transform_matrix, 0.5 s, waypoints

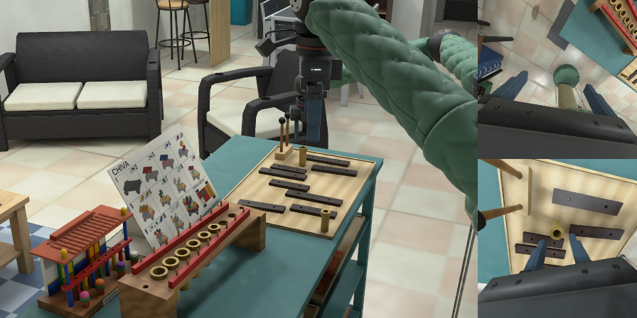R 549 -869 133, 0 0 -100, -100 -6 0, 45. L 589 316 636, 0 0 -100, 0 -100 0, 110. Base. Camera 645 1303 1003, 6 -91 -41, -100 -7 0
right matrix: 0.061 -0.998 -0.002 0.549 -0.998 -0.061 0.000 -0.869 0.000 0.002 -1.000 0.133; gripper: 0.045
left matrix: 1.000 0.000 -0.002 0.589 0.000 -1.000 0.003 0.316 -0.002 -0.003 -1.000 0.636; gripper: 0.110
base: 0.000 0.000 0.000

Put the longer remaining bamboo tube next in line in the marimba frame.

right matrix: 0.062 -0.998 -0.002 0.549 -0.998 -0.062 -0.004 -0.871 0.004 0.003 -1.000 0.123
left matrix: 1.000 0.000 -0.003 0.589 0.000 -1.000 0.002 0.316 -0.003 -0.002 -1.000 0.636
